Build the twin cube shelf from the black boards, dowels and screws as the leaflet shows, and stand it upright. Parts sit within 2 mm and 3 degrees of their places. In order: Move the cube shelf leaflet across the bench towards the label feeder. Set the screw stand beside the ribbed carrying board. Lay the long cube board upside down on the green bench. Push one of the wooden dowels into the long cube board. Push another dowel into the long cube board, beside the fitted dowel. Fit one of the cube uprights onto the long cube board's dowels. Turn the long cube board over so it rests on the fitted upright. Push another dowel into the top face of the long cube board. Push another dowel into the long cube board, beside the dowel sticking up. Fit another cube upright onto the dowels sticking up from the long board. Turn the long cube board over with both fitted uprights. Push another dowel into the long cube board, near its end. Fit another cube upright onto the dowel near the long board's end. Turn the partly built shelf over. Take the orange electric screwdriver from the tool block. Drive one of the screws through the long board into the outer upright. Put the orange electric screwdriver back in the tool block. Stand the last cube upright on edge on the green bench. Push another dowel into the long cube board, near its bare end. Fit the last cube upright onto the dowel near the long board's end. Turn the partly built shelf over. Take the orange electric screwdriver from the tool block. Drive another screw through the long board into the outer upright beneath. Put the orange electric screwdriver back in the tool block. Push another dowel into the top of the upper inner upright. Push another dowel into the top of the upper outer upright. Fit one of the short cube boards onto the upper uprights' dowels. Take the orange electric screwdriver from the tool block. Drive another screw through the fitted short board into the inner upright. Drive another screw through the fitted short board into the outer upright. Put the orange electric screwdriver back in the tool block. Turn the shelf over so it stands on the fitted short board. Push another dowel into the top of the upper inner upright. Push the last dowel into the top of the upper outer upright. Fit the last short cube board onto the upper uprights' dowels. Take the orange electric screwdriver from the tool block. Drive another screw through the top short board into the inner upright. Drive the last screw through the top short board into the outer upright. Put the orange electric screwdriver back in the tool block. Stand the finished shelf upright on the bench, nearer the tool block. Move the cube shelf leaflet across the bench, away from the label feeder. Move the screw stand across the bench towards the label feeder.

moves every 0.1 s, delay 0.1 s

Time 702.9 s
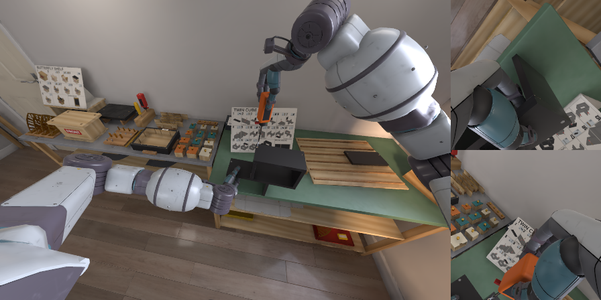C545 R534564375498600500483500598036t522528653i531583655m506584654e626568300 L512660368543499591500400499010t520463655i529433653m506433654e388599320

hold
R501500499
R501501500
R500503500
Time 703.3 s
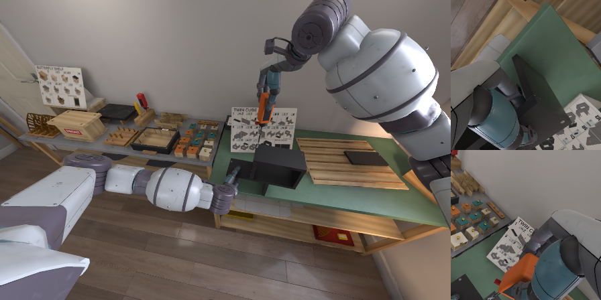C545 R534565375498600500483500598036t522528653i531583655m506584654e626568299 L512660368543499591500400499010t520463655i529433653m506433654e388599320

R500503500
R500503500
R500503500
R500503500
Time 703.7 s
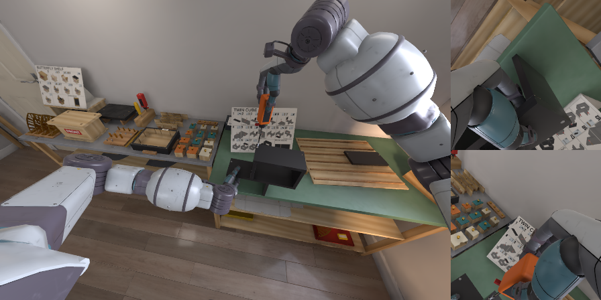C545 R534567375498600500482500598036t522528653i531583655m506584654e627569299 L512660368543499591500400499010t520463655i529433653m506433654e388599320

R500502500
hold
hold
hold
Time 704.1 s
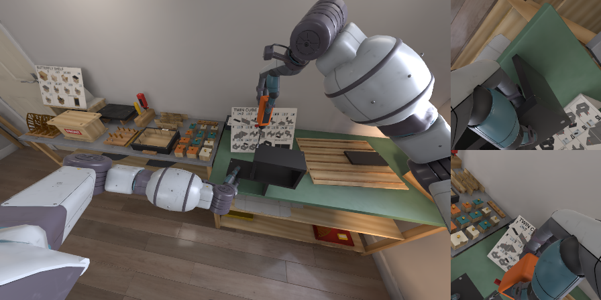C545 R534568375498600500483500598036t522528653i531583655m506584654e627570299 L512660368543499591500400499010t520463655i529433653m506433654e388599320

R500501500 L500500499
R499503501
R499505500
R500505500
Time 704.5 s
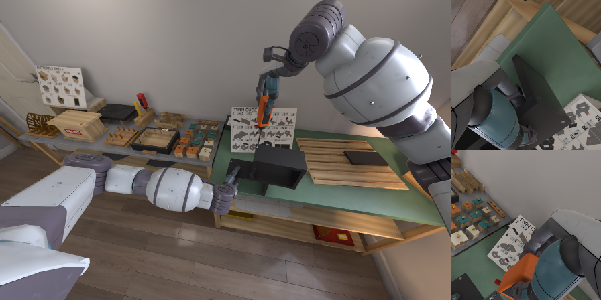C545 R534569375498600500483500598036t522528653i531583655m506584654e627570298 L512660368542500591500400499010t520463655i529433653m506433654e388599320

R500505500
R500505500
R500507499
R500509500
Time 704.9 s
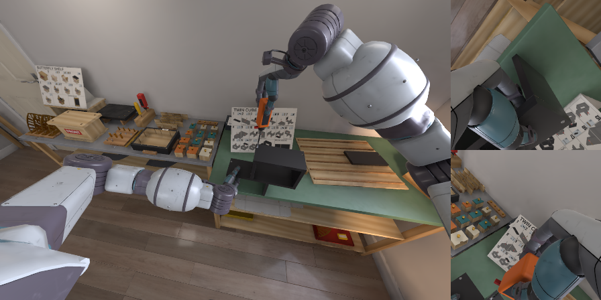C545 R534570375498600500483500598036t522528653i531583655m506584654e627571298 L512660368542499591500400499010t520463655i529433653m506432654e388600321

R500511500
R500513500
Rt504542485m500487495
R501513501
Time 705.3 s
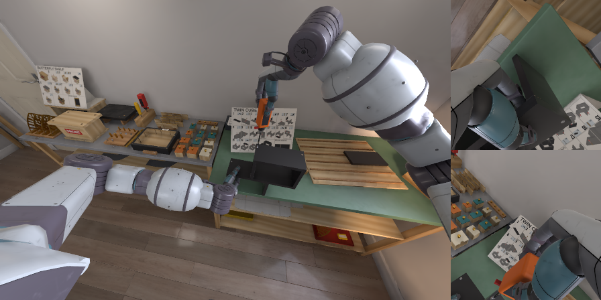C545 R534571376498600500482499598036t521528653i531583655m506584654e627572298 L512660368542499591500400499010t520463655i529433653m506433654e389600321

hold
hold
hold
hold
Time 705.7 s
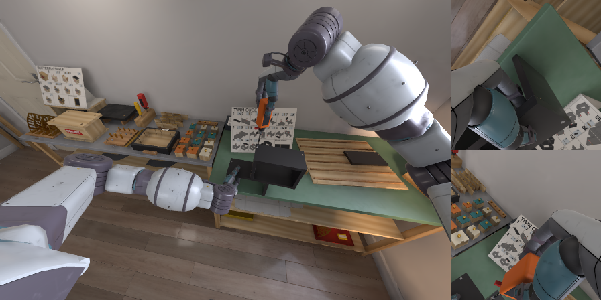C545 R534571376498600500482499598036t518528653i531583654m506586654e627572298 L512660368542499591500400499010t520463655i529433653m506433654e388600321

hold
hold
R501512501
R501513501
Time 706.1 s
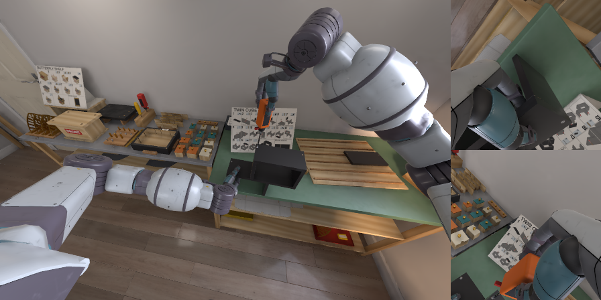C545 R534571375498600500482499598036t517528652i531583654m506586654e627572298 L512660368542499591500400499010t520463655i529433653m506433654e388600321

R501513500
R501513500
hold
R501513501
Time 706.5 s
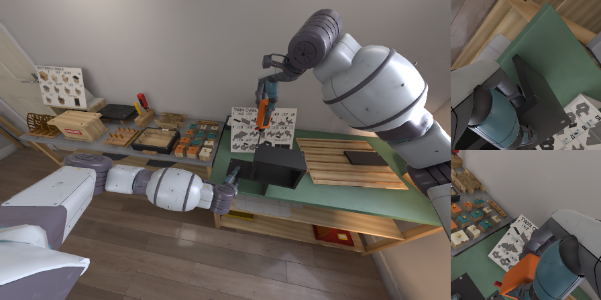C545 R534572375498600500482499598036t516528652i531582654m506586654e627573298 L512660368542499591500400499010t520463655i529433653m506432654e388600321

R500513501
hold
R501513500
hold
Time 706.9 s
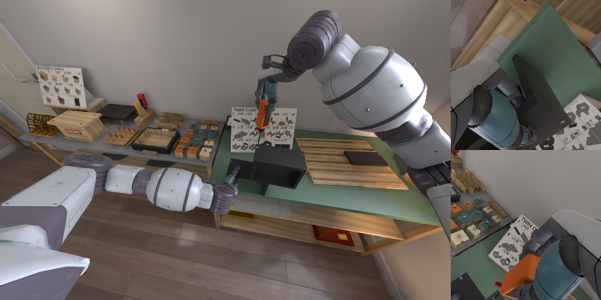C545 R534572375498600500482499598036t515528652i531582654m506586654e627573298 L512660368542499591500400499010t520463655i529433654m506432654e388600321

hold
hold
hold
hold
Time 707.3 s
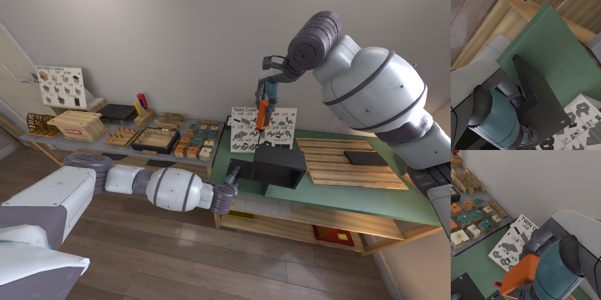C545 R534572375498600500482499598036t515528652i531582654m506586654e627573298 L512660368542500591500400499010t520463655i529433654m506432654e388600321

R500513501
R500514501
R501515500
hold
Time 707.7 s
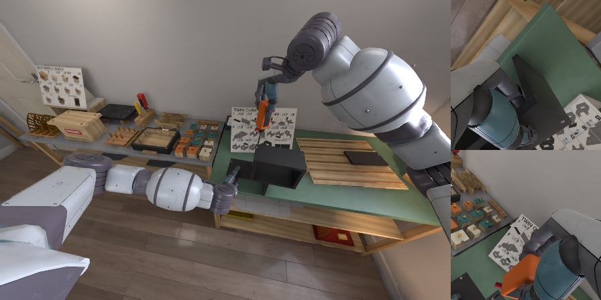C545 R534573375498600501482499598035t513528652i531581654m507587654e628573298 L512660368542499591500400499010t520463655i529433654m506432654e388600321

R501515501
hold
R500515501
hold
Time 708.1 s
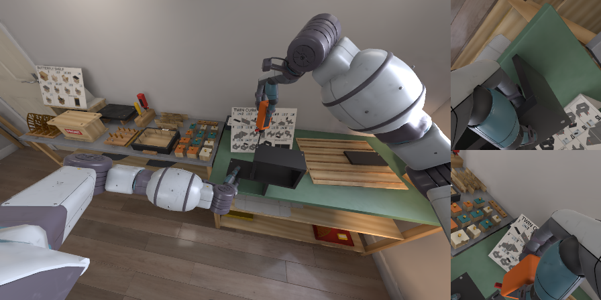C545 R534573376498600501481499598035t513528652i531581654m507587654e628574297 L512660368542500591500400499010t520463655i529433654m506432654e388600321

hold
R501515501
hold
R501515500
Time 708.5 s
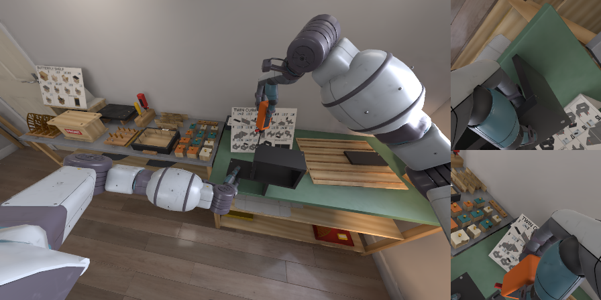C545 R534573376498600501481499598035t512528652i531581654m507587654e628574297 L512660368542500591500400499010t520463655i529433654m506432654e388600321

hold
R501515501
R501515501
R501515501
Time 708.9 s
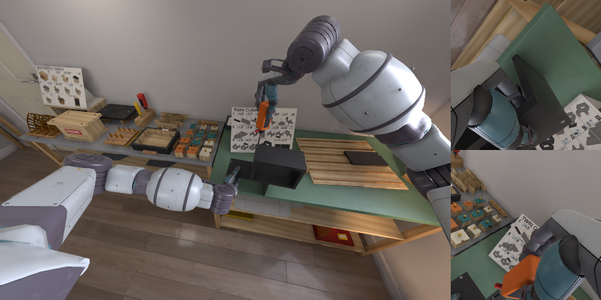C545 R534574376498600501481499598035t511528652i531580654m507587654e628574297 L512660368542500591500400499010t520463655i529433654m506432654e388600321

hold
R500516501
hold
hold
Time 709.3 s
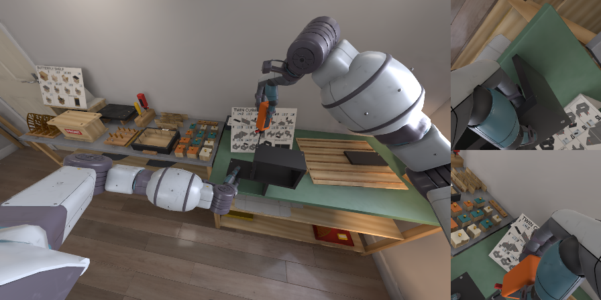C545 R534574376498600501481499598035t510528652i531580654m507587654e628574297 L512660368542499591500400499010t520463655i529433654m506432654e388600321

R501516501
hold
R501516500
hold
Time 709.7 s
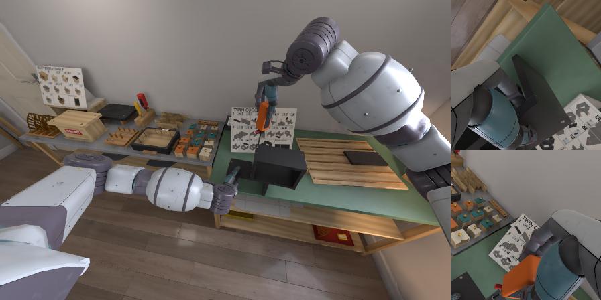C545 R534575376498600501481499598035t510528651i531580654m507587654e628574297 L512660368542500591500400499010t520463655i529433654m506432654e388600321

hold
hold
R501515501
Rt515541487i498476491
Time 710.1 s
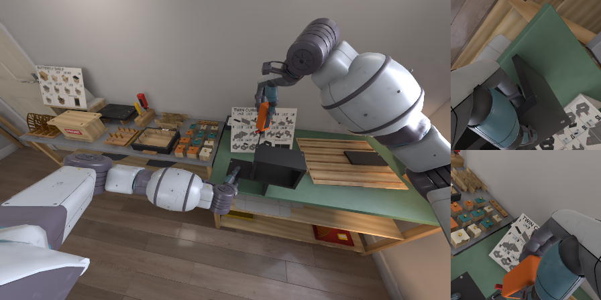C545 R534575375498600501481499598035t507528651i531578654m507588654e628575297 L512660368542500591500400499010t520463655i529433654m506432654e388600321

hold
hold
hold
hold
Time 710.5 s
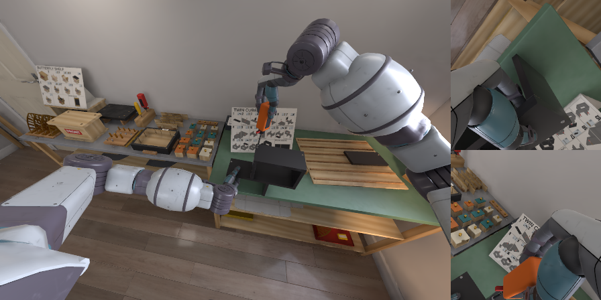C545 R534575375498600501481499598034t504528651i530577653m507588654e628575297 L512660368542500591500400499010t520463655i529433654m506432654e388600321

hold
hold
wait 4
R500511500
R500507500
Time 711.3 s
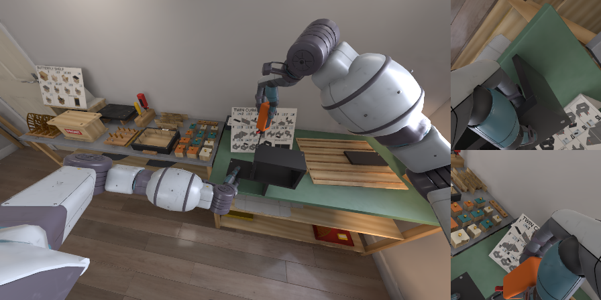C545 R534575376498600501481498598034t504528650i530577653m507588654e628575297 L512660368542500591500400499010t520463655i529433654m506432654e388600321

R500504501
R501501501
R501498500 L500500500
R500495500t514542487m500485496
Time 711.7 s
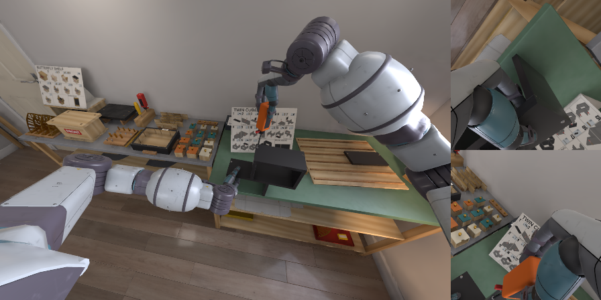C545 R534574375498600500482500598035t510527652i530579654m506586654e627574297 L512660367543500590500400500010t520463655i529433654m506432654e388599320

R500493500e500492502 Lt501482495i500510496
R500490500t507543486i500474490m500487496
R500488499
R499485499
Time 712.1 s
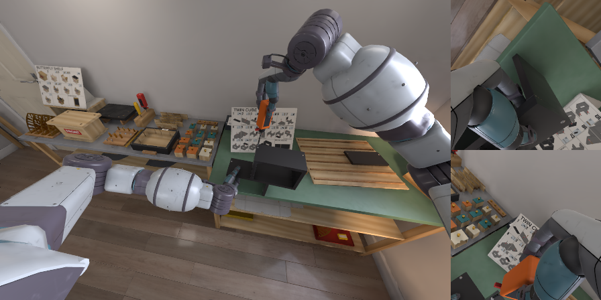C545 R534571375498600500483500598036t513527652i530580654m506585654e627571297 L512659367543499590500400499010t520462654i530433654m506432654e388599320

R500481500t507542486i499475490
R500480501
R500487500t506542486m501486495
hold
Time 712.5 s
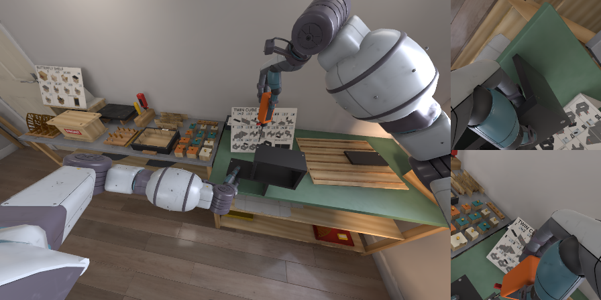C545 R534564375498600500483500598036t511527652i530580654m506586655e626568299 L512659368543499590500400499010t520462654i530433654m506432654e388599320

hold
hold
Rt508541488
hold
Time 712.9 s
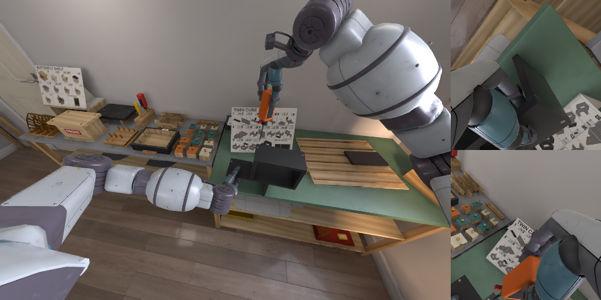C545 R534563375498600500483500598035t508528651i530579654m507587655e626567300 L512659367543499590500400499010t520462654i530433654m506432654e388599320

L500500499
R499501500 L500499500
hold
R500501500t508540487i499476491
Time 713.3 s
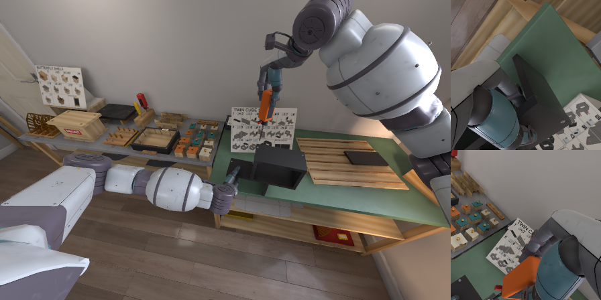C545 R534563375498600500483500598035t507528652i530579654m507587655e626567300 L512659368543500590500400500010t520462654i530433654m506432654e388599320

L499500499
hold
R500497499
R500493500
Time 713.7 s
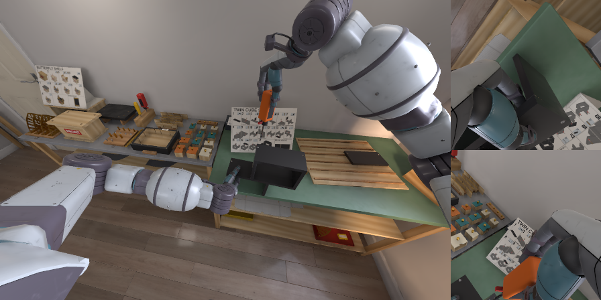C545 R534563375498600500483500598034t505528651i530578654m507587655e626567300 L512659367543500590500400500010t520462654i530433654m506432655e388599320

R503489501
R510489503
R519493506500500499500
R529501509
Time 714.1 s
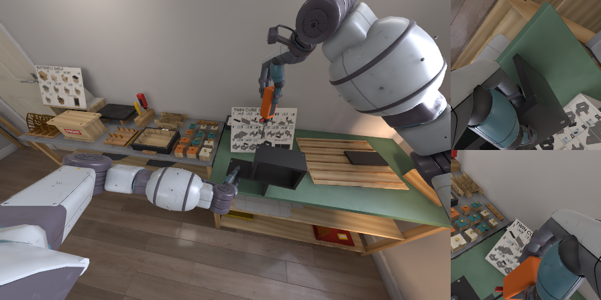C545 R536560375498600500482500598034t505528651i530578654m507587655e626565300 L512659368543500590500400500010t520462654i530433654m506432655e388599320

R536510511
R540519512501500500500
R540526512
R538531512e520513474
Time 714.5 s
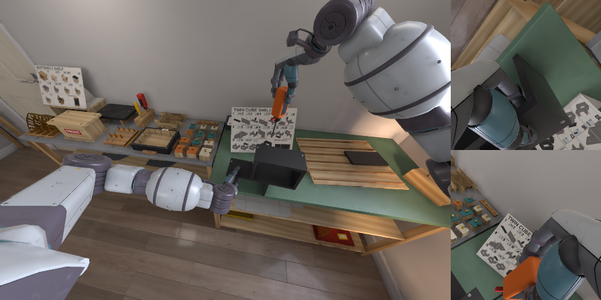C545 R551564381499600501482499598034t505528651i530578654m507587655e635569291 L512659368543500590500400500010t520462654i530433654m506432654e388599320

R535535511e518513475
R534537511501500499500
R533540510
R532540510
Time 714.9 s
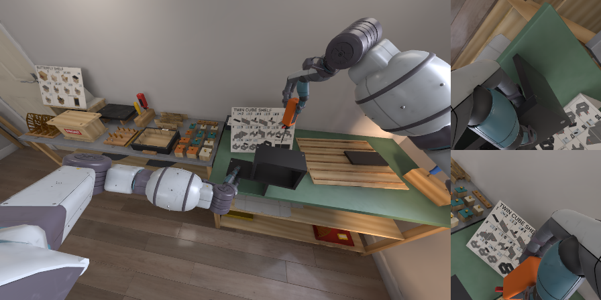C545 R566579386499600501482499598034t505528651i530578654m507587655e641575281 L512659367543500590500400500010t520462654i530433654m506432654e388599320

R532540510
R532540510
R532540509501500499500
R533541510
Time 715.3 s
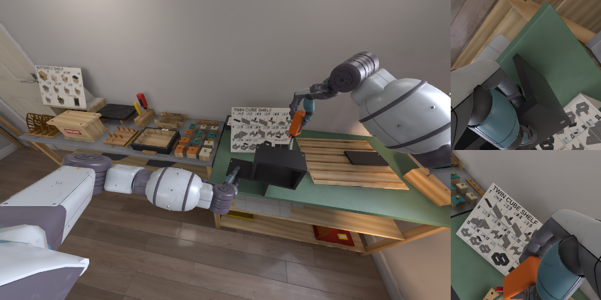C545 R577594389499600501482499598034t505528651i530578654m507587655e644580274 L512659367543500590500400500010t520462654i530433654m506432654e388599320

R534540510e507509483
R533538510e505507486 Lt503482495m501508496
R531536509501501499500e504508488
R527533508e502509490
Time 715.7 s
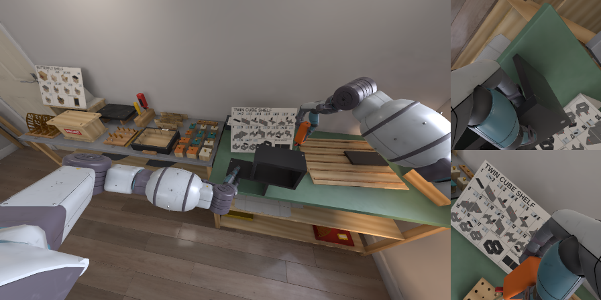C545 R591611394500600502482498598034t505528651i530578654m507587655e646584268 L512659367543500590500400500010t520462654i530433654m506432654e388599320

R520530506e501509493
R512522504e500506495
R505515502
R501507500t512539488m500483494
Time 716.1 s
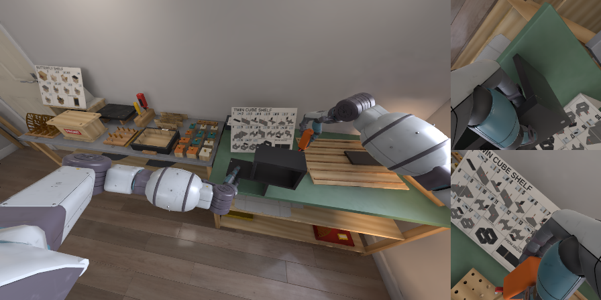C545 R600624396500600502483498598034t504528651i530578654m507587655e646588264 L512659367543500590500400500010t520462654i530433654m506432654e388599320

R500502499
hold
hold
R499498500
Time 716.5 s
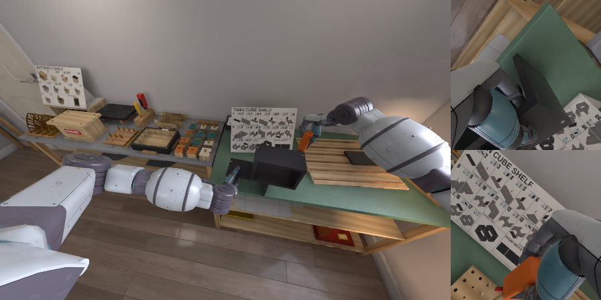C545 R601626397501600503483498598034t505528651i530578654m508587655e647588264 L512659367543500591500400500010t520462654i530433654m506432654e388599320

hold
hold
hold
R500497499
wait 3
R499502500
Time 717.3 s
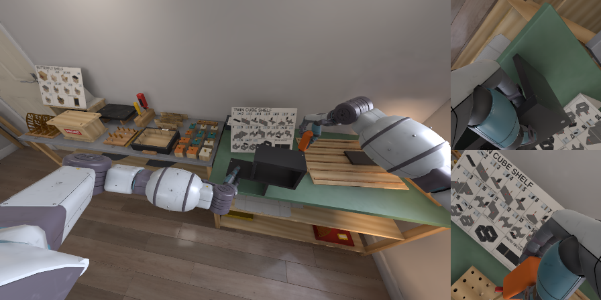C545 R601625397501600503483498598034t505528651i530578654m508587655e647588264 L512659367543500591500400500010t520462654i530433654m506432654e388599320

R499505499500499500500
R499509499
R500510499
R499510499501500501500
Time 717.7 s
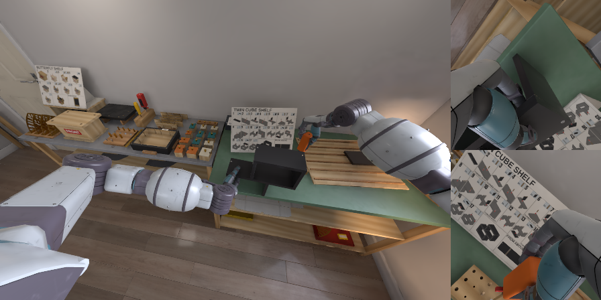C545 R601628397501600503482498598034t505528651i530578654m508587655e646589264 L512659367543500591500400500010t520462654i530433654m506432654e388599320

R500508499
R500505499500500500500
R500503500
R499504500
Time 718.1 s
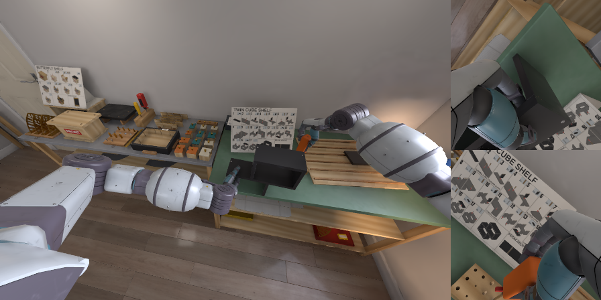C545 R600631397500600503482497598034t505528651i530578654m508587655e646591263 L512659367543500590500400499010t520462654i530433654m506432654e388599320

R500504500
R500505500
R500505500
hold
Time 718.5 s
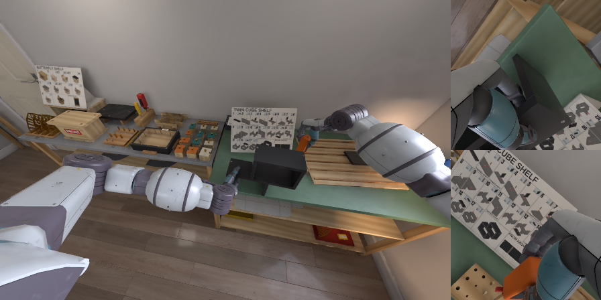C545 R600632397500600503482497598034t505528651i530578654m508587655e646591263 L512659367543500591500400500010t520462654i530433654m506432654e388599320

hold
R501504499
hold
hold
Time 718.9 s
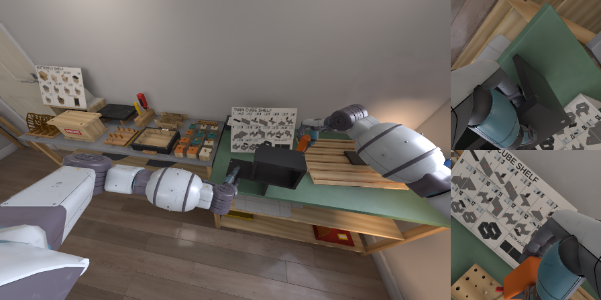C545 R600632397500600503482497598034t505528651i530578654m508587655e646591263 L512659367542500591500400500010t520462654i530433654m506432654e388599320

hold
hold
R500502500
R500499500
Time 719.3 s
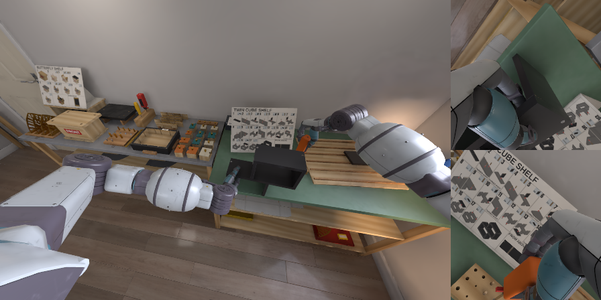C545 R600632397500600503482497598034t504528651i530578654m508587655e646591263 L512659367543500591500400500010t520462654i530433654m506432654e388599320

R500494500
R501489500
R501485500
R500484499
